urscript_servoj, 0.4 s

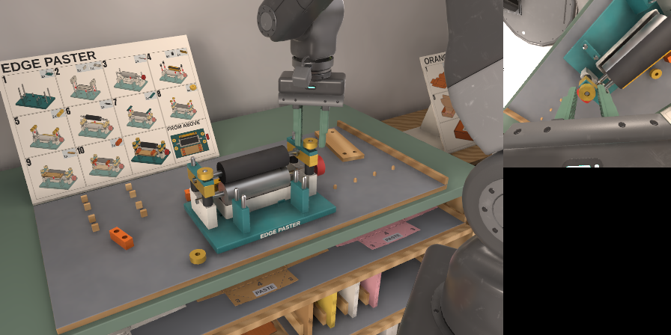R joints 24 30 102 0 48 -130, 407 -225 964, 0 0 -100, 96 28 0, 32. Torso joints 486. Base. Camera 122 483 1319, 44 -76 -48, -87 -49 -4
servoj([0.4149, 0.5215, 1.7743, -0.0009, 0.8452, -2.2721])
rq_move(181)
set_torso([0.486])
set_base([0.000, 0.000, 0.0000])

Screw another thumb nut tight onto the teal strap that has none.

servoj([0.4168, 0.5223, 1.7738, 0.0006, 0.8467, -2.3183])
rq_move(213)
